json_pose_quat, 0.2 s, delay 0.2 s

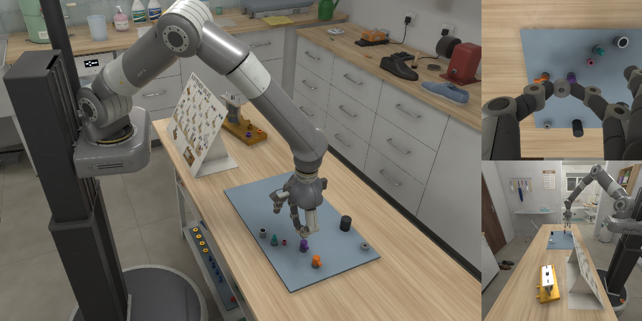R 573 -281 147, 1 0 -100, -19 98 0, 20, tips 0 -23 175, 30 95 176, 0 20 177, -30 97 175. Base. Camera 268 -1061 936, 14 81 -57, 99 -17 0
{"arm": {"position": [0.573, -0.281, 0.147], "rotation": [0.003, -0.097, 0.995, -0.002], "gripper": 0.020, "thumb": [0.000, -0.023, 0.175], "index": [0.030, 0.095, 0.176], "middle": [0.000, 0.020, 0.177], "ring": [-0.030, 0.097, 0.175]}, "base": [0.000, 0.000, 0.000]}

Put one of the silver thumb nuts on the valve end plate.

{"arm": {"position": [0.597, -0.176, 0.199], "rotation": [0.000, -0.143, 0.990, 0.000], "gripper": 0.005, "thumb": [0.000, -0.010, 0.171], "index": [0.030, 0.094, 0.177], "middle": [0.000, 0.000, 0.169], "ring": [-0.030, 0.095, 0.176]}, "base": [0.000, 0.000, -0.001]}
